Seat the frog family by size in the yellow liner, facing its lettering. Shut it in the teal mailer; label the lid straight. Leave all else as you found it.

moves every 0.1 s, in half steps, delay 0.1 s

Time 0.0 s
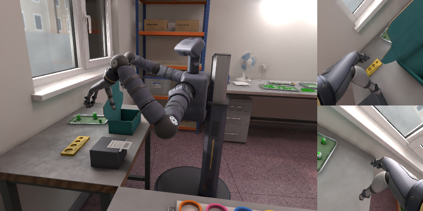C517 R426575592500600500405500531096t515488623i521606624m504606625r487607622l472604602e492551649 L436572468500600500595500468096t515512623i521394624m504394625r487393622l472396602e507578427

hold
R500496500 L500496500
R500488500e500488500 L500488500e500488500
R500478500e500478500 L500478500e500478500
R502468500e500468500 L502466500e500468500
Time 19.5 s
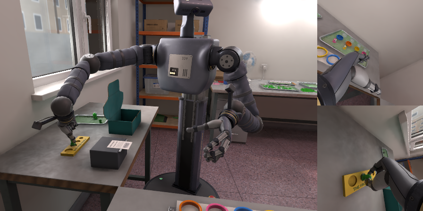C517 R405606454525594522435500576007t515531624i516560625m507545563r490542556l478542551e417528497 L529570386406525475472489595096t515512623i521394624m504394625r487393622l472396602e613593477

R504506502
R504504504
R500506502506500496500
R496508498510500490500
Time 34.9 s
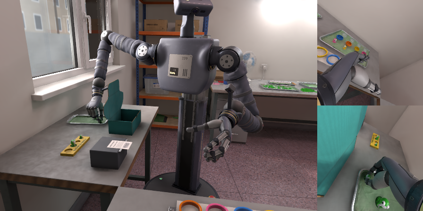C517 R416611526521598495474500403005t515533625i515562626m506544574r490540566l479539559e418497593 L529570386406525475472489595096t515512623i521394624m504394625r487393622l472396602e613593477

Rt501514495i502486495m501500497r500500497l500500497
Rt502515495i503486495
R498498496500502500500t502516495i503485495m500500497r500500497l501500497
R492482480500506502500i502485495m500500497r500500497
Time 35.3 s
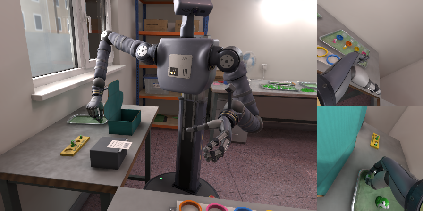C517 R416611526521598495474500403003t515535624i516560626m507544572r490540563l479539557e418497593 L529570386407525475472489595096t515512623i521394624m504394625r487393622l472396602e613593477

R482466460500508504500m500500497l501501498
R469466438500514506500t502515495m500500497r500500497l500500498
R461476420500518506500
R457486410500520508500m500500497r500501497l500500498
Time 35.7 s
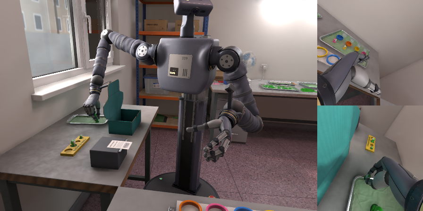C517 R412606518518598493468499405003t515535624i515560626m507544568r490540560l479540554e418496592 L529570386407525475472489595096t515512623i521394624m504394625r487393622l472396602e613593477

R455492408500522508500
R455494406498522510500m500500497l500501499
R459496406498524510500r500501499l500501499
R465498404498528508500
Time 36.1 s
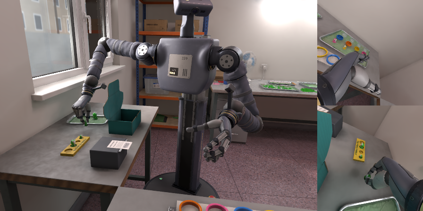C517 R402604498511599491454497411003t515535624i515561626m507544565r490541557l479540552e413510589 L529570386407525475472489595096t515512623i521394624m504394625r487393622l472396602e613593477

R475498404498532506500m500501498r499501499l500501499
R503494410496530498500
R531492416496524490500
R541500428498514486500
